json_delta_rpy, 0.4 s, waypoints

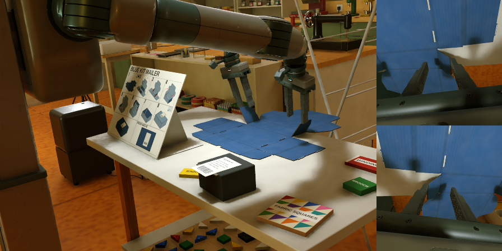R 809 -81 80, 21 18 -96, 0 98 19, 58. L 807 194 80, 16 -18 -97, -1 98 -19, 58. Base. Camera -246 -1100 516, 49 82 -29, 84 -54 -10

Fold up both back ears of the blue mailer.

{"right": {"position": {"x": 4.4, "y": 62.5, "z": 0.0}, "rotation": {"roll": 19.2, "pitch": -0.5, "yaw": 0.1}, "grip": 0.44}, "left": {"position": {"x": 2.5, "y": -61.0, "z": 0.0}, "rotation": {"roll": -19.1, "pitch": -1.4, "yaw": 0.2}, "grip": 0.44}, "base": {"forward": 0.2, "left": 0.8, "turn_left": 0.0}}
